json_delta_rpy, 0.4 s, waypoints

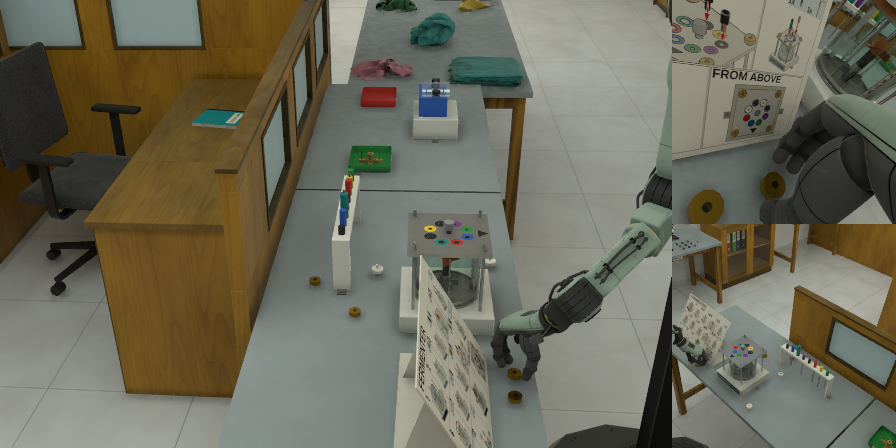R 421 30 33, 0 1 -100, 30 -95 -1, 42, tips 19 26 149, 31 87 150, 8 87 150, -13 49 80. Base. Camera 1150 1223 1151, -24 -84 -49, -96 29 -3

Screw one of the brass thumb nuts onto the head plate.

{"arm": {"position": {"x": -0.3, "y": 0.0, "z": -13.5}, "rotation": {"roll": 0.1, "pitch": -0.1, "yaw": 0.1}, "grip": 0.28, "thumb": {"thumb_x": 0.1, "thumb_y": 4.4, "thumb_z": 0.0}, "index": {"index_x": 0.0, "index_y": -3.3, "index_z": 0.0}, "middle": {"middle_x": 0.0, "middle_y": -4.4, "middle_z": -1.0}, "ring": {"ring_x": 0.0, "ring_y": -1.0, "ring_z": 0.0}}, "base": {"forward": -0.1, "left": 0.0, "turn_left": 0.0}}
